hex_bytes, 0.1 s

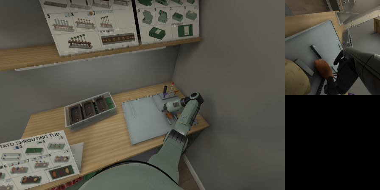R 219 745 559, -10 87 49, -98 1 -22, 30, tips 22 23 130, 22 90 131, 8 52 90, -13 48 80. Base. Camera 798, 0 71 70, 100 0 0

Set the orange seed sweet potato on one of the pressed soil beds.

8327FB84E800800800BDF800800800800800800800800800800800800800800800
